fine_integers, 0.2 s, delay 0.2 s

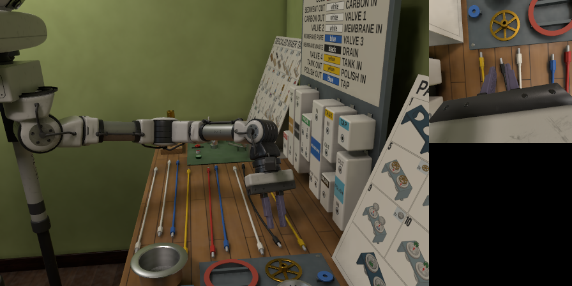R 836 -202 50, 7 -50 -86, -99 -15 1, 20. Base. Camera 659 -950 505, 5 95 -31, 100 -6 -4
83603,-20163,5024,20759,-17864,5547,2000,0,0,0

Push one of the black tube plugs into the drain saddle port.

83402,-20257,1405,20762,-17871,5541,2000,2,9,0
